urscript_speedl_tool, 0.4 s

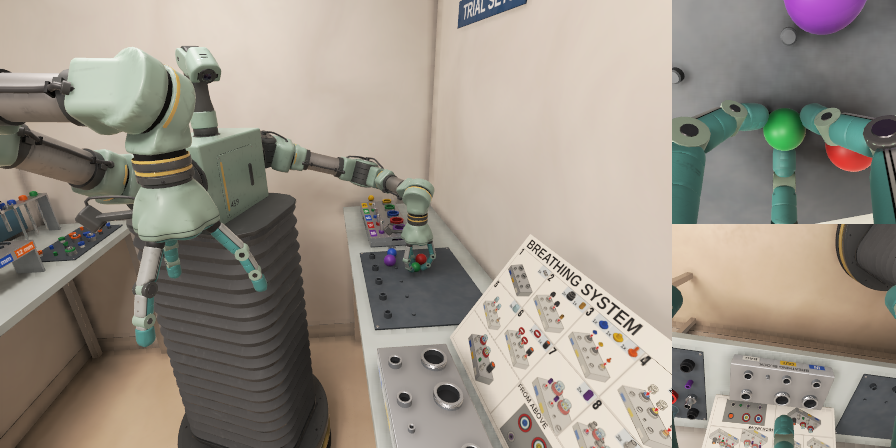R -195 246 380, 0 100 0, 31 0 95, 142, tips 0 -82 147, 71 41 147, -71 41 147. L 224 564 964, 0 100 0, -24 0 97, 27, tips 0 22 146, 18 -11 146, -19 -10 146. Base. Camera 583, -2 39 92, 100 5 0

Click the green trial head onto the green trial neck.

speedl(in_tool([0.000, 0.000, 0.000, 0.00, 0.00, 0.00]), a=5) # right
rq_move(0) # right
set_thumb([0.000, 0.000, 0.000]) # right
set_index([0.000, 0.000, 0.000]) # right
set_middle([0.000, 0.000, 0.000]) # right
speedl(in_tool([-0.002, 0.004, -0.064, 0.01, 0.01, 0.08]), a=5) # left
rq_move(235) # left
set_thumb([0.000, -0.013, -0.006]) # left
set_index([-0.016, 0.009, -0.009]) # left
set_middle([0.015, 0.009, -0.009]) # left
set_base([0.000, 0.000, 0.000])
